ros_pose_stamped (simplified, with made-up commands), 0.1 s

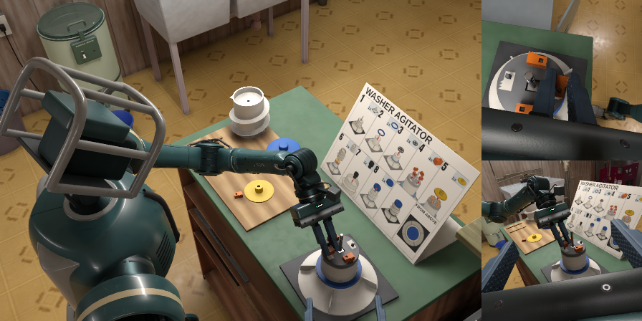R 415 -276 337, 36 93 -6, 93 -36 11, 110. L 493 -53 177, 9 -66 -74, -99 -14 0, 15. Base. Camera 164 -701 1202, 15 69 -71, 95 -29 -8
right_pose: {position: {x: 0.4149, y: -0.2762, z: 0.3367}, orientation: {x: -0.579, y: -0.443, z: -0.585, w: 0.355}}
right_gripper: {position: 0.1100}
left_pose: {position: {x: 0.4932, y: -0.0530, z: 0.1771}, orientation: {x: 0.706, y: -0.611, z: 0.270, w: 0.234}}
left_gripper: {position: 0.0145}
base: {forward: 0.0000, left: 0.0000, turn_left: 0.000}

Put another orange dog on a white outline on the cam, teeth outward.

right_pose: {position: {x: 0.4148, y: -0.2760, z: 0.3365}, orientation: {x: -0.579, y: -0.443, z: -0.585, w: 0.355}}
left_pose: {position: {x: 0.4930, y: -0.0530, z: 0.1711}, orientation: {x: 0.711, y: -0.606, z: 0.274, w: 0.228}}
left_gripper: {position: 0.0122}
base: {forward: -0.0002, left: 0.0000, turn_left: 0.000}
